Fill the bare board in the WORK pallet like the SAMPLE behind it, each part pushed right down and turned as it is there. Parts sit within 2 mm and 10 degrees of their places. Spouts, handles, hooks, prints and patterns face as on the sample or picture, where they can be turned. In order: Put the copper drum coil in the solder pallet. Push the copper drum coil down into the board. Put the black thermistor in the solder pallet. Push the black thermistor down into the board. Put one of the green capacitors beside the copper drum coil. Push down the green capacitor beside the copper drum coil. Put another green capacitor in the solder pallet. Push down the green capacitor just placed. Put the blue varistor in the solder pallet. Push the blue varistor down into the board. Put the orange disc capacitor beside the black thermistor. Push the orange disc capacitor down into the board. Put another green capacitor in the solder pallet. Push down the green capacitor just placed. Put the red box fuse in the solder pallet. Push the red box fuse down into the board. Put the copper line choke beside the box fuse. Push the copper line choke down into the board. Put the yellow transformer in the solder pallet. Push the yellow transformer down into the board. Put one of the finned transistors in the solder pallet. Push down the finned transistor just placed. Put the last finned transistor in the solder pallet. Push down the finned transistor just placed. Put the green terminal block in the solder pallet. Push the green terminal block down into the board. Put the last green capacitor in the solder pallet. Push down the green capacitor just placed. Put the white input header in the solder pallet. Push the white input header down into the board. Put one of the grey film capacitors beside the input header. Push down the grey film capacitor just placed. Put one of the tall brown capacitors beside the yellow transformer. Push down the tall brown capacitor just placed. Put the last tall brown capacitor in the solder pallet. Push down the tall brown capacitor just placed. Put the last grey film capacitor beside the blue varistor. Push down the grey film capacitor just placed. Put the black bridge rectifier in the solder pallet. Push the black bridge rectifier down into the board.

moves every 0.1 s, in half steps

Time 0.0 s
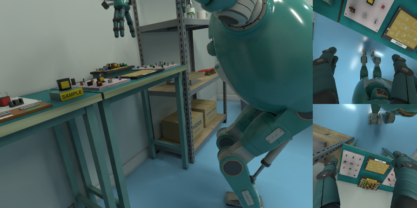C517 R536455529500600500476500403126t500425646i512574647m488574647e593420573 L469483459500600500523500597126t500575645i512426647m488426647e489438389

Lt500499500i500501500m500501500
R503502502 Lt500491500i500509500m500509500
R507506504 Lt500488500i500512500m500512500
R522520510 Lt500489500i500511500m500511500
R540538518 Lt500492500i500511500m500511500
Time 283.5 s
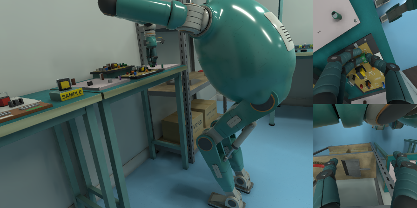C517 R589475588500600501438500422126t500425646i512574647m488574647e644452626 L490523528499600501537501407006t500510644i512484646m488489647e458453462

L500506496500512500500
L500506500
hold
hold
hold
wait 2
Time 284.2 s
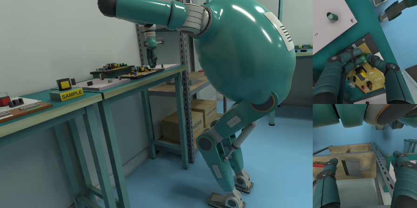C517 R589475588500600501438500422126t500425646i512574647m488574647e644452626 L490524527499600501534501406006t500510644i512484646m488489647e457454461

L500504500502496505500
L502508501504494509500
hold
L502502501
L500502500502500501500
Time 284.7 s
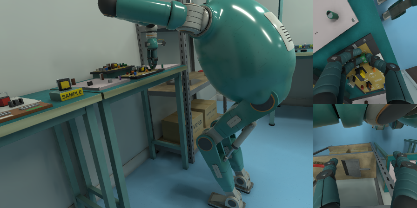C517 R589475588500600501438500422126t500425646i512574647m488574647e644452626 L490525528494600502536504407006t500510644i512484646m488489647e457454462

hold
hold
hold
L500502500
L500506500
L500508500
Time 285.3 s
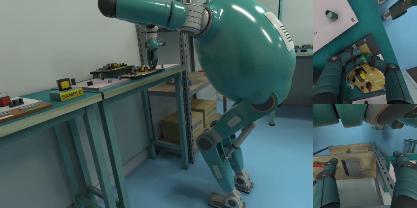C517 R589475588500600501438500422126t500425646i512574647m488574647e644452626 L490526528494600503536505407006t500510644i512484646m488489647e457454462

L500506500
L500504500500492500500
L500504500500486500500
hold
hold
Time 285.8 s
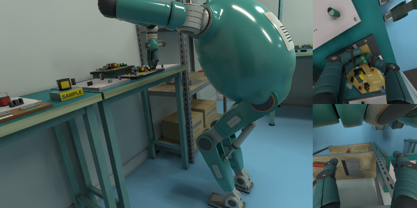C517 R589475588500600501438500422126t500425646i512574647m488574647e644452626 L490526528494600503542505409005t500509644i512484646m488489647e457454462

hold
L500502500t500501501m500504499
L500498500t500501500m500501500
L501494498t500501500i500498500m500499500
L499490497t500502499i500497500m500497500
L500480500t500502499i500497500m500497499
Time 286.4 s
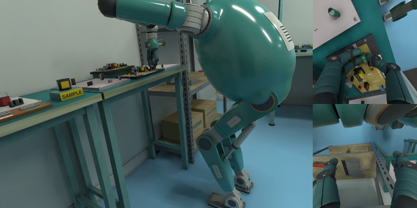C517 R589475588500600501438500422126t500425646i512574647m488574647e644452626 L490525527494600503542505409009t500511645i512483646m488488647e457454462

L498474503498504499500i500499500
L495478509497518496500t500503501i500502500m500496500
L493486512496530495500t500504501i500502500m500497500e502492505
L491494516496538495500
L492498518497540494500t500503501
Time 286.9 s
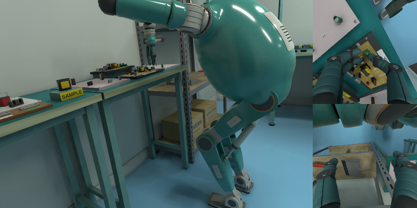C517 R589475588500600501438500422126t500425646i512574647m488574647e644452626 L489520530497600501524502403016t500516645i512483646m488483647e458452463

L495504513496530495500
L496506507499516497500
L499506502
L500506500500502500500
L500510500
